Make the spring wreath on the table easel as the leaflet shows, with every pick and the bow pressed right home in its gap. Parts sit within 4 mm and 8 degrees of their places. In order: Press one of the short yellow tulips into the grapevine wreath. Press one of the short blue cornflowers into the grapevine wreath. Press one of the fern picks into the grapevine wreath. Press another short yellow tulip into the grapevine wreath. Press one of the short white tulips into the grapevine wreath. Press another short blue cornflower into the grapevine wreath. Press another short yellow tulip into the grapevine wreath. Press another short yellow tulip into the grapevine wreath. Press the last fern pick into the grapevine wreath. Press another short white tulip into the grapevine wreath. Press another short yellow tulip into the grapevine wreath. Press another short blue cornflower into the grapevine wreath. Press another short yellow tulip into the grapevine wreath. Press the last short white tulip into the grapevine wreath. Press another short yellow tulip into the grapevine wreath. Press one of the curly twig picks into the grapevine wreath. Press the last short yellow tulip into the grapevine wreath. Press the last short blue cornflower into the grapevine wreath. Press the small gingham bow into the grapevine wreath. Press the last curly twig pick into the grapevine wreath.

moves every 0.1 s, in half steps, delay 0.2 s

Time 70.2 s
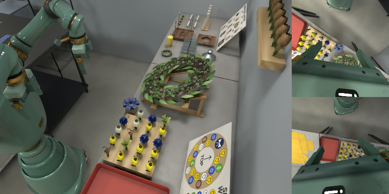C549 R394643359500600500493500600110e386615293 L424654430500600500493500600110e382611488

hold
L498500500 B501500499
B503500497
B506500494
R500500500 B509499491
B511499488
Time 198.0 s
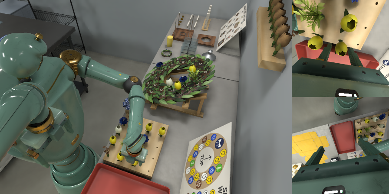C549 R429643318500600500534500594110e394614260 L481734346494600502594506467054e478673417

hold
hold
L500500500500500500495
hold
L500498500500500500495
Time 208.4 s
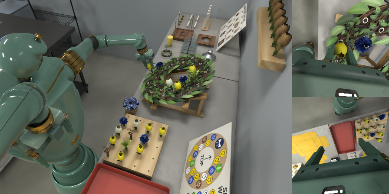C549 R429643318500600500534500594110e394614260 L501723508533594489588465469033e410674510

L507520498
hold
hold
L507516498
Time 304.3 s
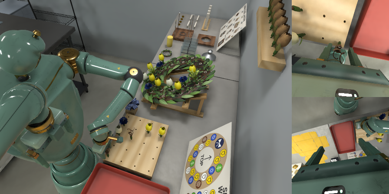C549 R429643318500600500534500594110e394613260 L445735359500600500467500406052e480661419

L497498501500500500496
hold
L500498500500500500496
L500500500500500500496
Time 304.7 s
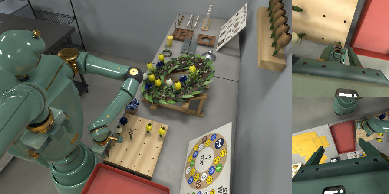C549 R429643318500600500534500594110e394613260 L445735359500600500467500406048e480661419

L500500500500500500496
L500500500500500500496
L500498500500500500496
L497498501500500500496
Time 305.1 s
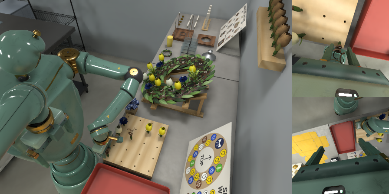C549 R429643318500600500534500594110e394613260 L445735359500600500467500406040e480661419

L497500501500500500496
L500500500500500500496
L500500500500500500496
L500498500500500500496
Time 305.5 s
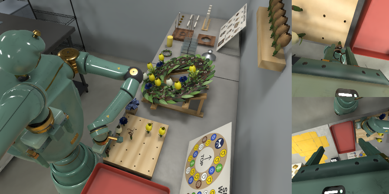C549 R429643318500600500534500594110e394613260 L445735359500600500467500406032e480661419

L500498500500500500496
L500500500500500500496
hold
L498500499498500499496
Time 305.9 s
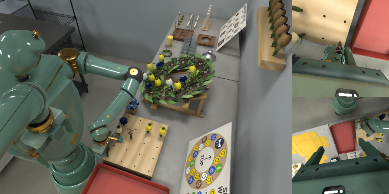C549 R429643318500600500534500594110e394613260 L445735359500600501467500406026e480661419

hold
L499500497498500499506
hold
L499498497497500501506
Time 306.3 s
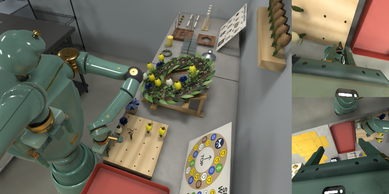C549 R429643318500600500534500594110e394613260 L445735359500600501467501406024e480661419

hold
hold
hold
hold
L497492497
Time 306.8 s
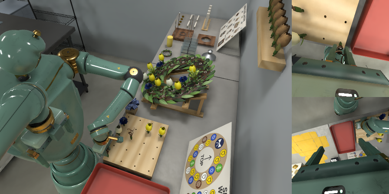C549 R429643318500600500534500594110e394613260 L445735359500600501467501406024e480661419

L497484497
L497472497
L497464497497500501506
L496458499497500501506
L498456499499500502506
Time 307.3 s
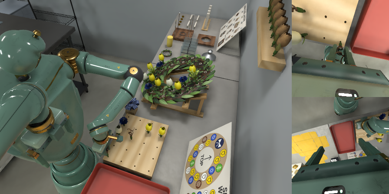C549 R429643318500600500534500594110e394613260 L445732359500600501467501406023e480659419

L500444500500500500506
L499432502500500500506
L499418504500500500506
L498518499500500500506
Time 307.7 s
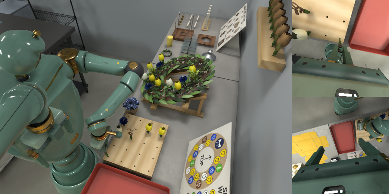C549 R429643318500600500534500594110e394613260 L445723359500600500467500406015e481651420

L499554497500500500506
L498536499500500500506
L502498501500500500506
L497500501500500500506
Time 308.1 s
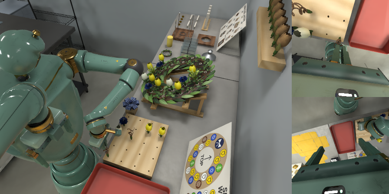C549 R429643318500600500534500594110e394613260 L445721359500600500467500406007e481650419

L497500501500500500506
L500498500500500500540
L500492500500500500540
L499482502500500500540
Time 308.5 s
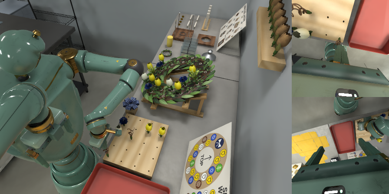C549 R429643318500600500534500594110e394613260 L445721359500600499467500406000e481650420

L499474504500500500513
L502468505500498500500
L507470515500492500500
L512474526502482501500
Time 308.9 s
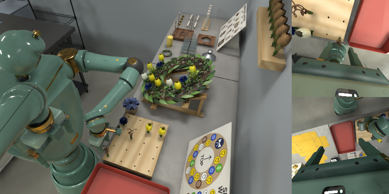C549 R429643318500600500534500594110e394613260 L445718359500600499467500406052e481647420

L512482530502474501500
L510490529502470501500
L507496526502468501500
L506498524502468501500
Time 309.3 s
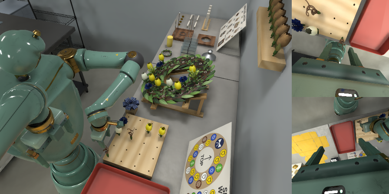C549 R429643318500600500534500594110e394613260 L447713363500600500478500402052e481642425

L508500520502468501500
L508502520502468501500
L506502519500466500500
L506500519500466500500
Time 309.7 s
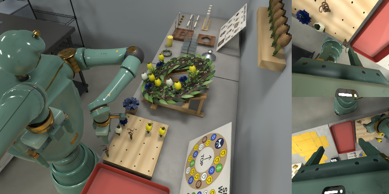C549 R429643318500600500534500594110e394613260 L449712368499600501501501400052e482640430

L506500517502466501500
L506502517502468501500
L505502517502468501500
L505500517502468501500
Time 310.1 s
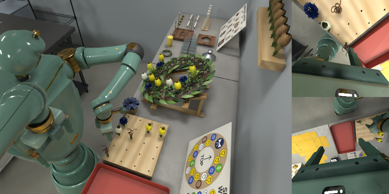C549 R429643318500600500534500594110e394613260 L450713372499600501525501403052e481638434

L505500517502468501500
L506500517502466501500
L506502517502466501500
L506502517500468500500
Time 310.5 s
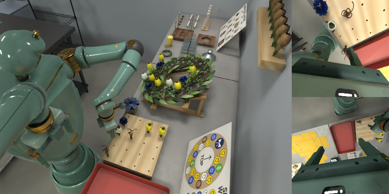C549 R429643318500600500534500594110e394613260 L452713375498600502547502412052e481636437

L506502517500468500500
L506502517502468501500
L506504519502468501500
L506504519502466501500
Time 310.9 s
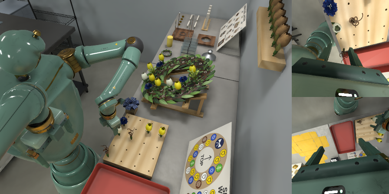C549 R429643318500600500534500594110e394613260 L453713379497600501567503426052e481635441

L508506520502466501500
L507508522502468501500
L509512522500468500500
L508518524500470500500
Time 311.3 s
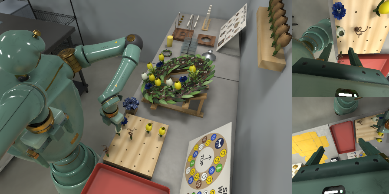C549 R429643318500600500534500594110e394613260 L455715383496600502583504444052e480634445

L508528524502474501500
L506536524502480501500
L503542516
L498546510
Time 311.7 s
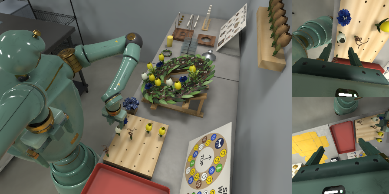C549 R429643318500600500534500594110e394613260 L456719388495600502593505463052e480636450

L499546504
L497542501
L497538501
L497532501
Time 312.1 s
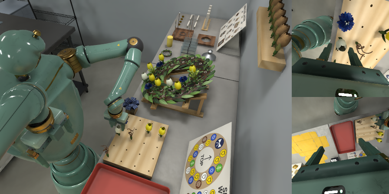C549 R429643318500600500534500594110e394613260 L457728390495600502594505467052e480642451

L499522502
L498514499
hold
hold
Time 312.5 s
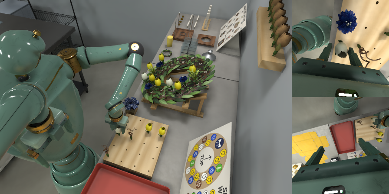C549 R429643318500600500534500594110e394613260 L457735390495600502594505467052e481647450

hold
L499498502500500500495
hold
L500500500500500500495
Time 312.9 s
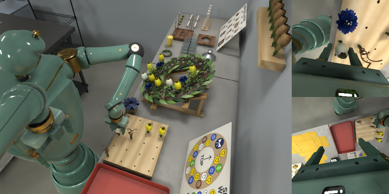C549 R429643318500600500534500594110e394613260 L456736390495600502594505467052e481648450

L500500500
L500500500500500500495
hold
L500498500500500500495
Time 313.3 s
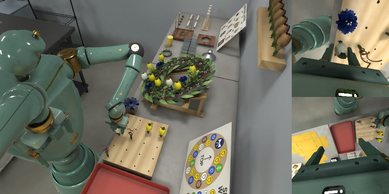C549 R429643318500600500534500594110e394613260 L456736390495600502594505467038e481648450

hold
L500500500498500499495
hold
L500500500500500500495
